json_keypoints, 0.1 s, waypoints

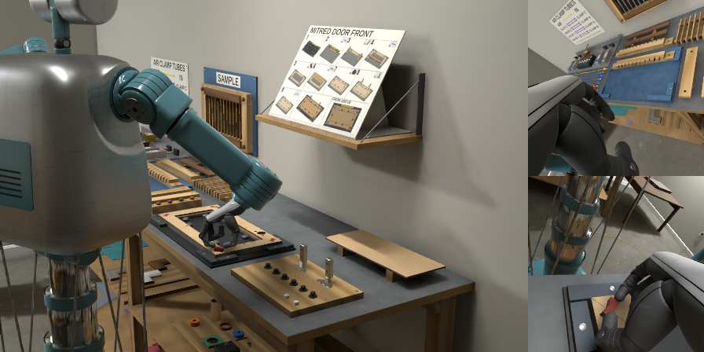R 314 -229 12, -20 -9 -98, -31 95 -3, 10, tips 18 29 107, 18 63 108, 6 44 63. L 382 382 316, 0 0 -100, -94 -34 0, 21, tips 16 -22 106, 17 -72 108, 7 -44 74. Base. Camera -1090 -1182 656, 84 49 -25, 50 -87 0
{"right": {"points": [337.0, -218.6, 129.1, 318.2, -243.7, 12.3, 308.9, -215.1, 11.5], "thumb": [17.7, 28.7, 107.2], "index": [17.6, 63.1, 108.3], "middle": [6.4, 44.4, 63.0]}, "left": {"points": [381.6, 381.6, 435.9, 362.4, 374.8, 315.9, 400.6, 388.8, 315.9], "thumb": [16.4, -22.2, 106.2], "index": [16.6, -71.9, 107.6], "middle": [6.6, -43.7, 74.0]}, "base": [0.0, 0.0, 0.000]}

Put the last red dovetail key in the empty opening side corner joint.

{"right": {"points": [336.4, -218.5, 122.0, 316.6, -238.6, 5.0, 310.4, -219.6, 4.4], "thumb": [18.1, 33.4, 104.7], "index": [18.9, 56.5, 105.1], "middle": [6.4, 44.5, 63.0]}, "left": {"points": [381.8, 381.6, 436.3, 362.5, 374.6, 316.3, 400.7, 389.1, 316.3], "thumb": [16.5, -21.3, 107.1], "index": [16.5, -72.0, 107.5], "middle": [6.6, -43.7, 73.1]}}
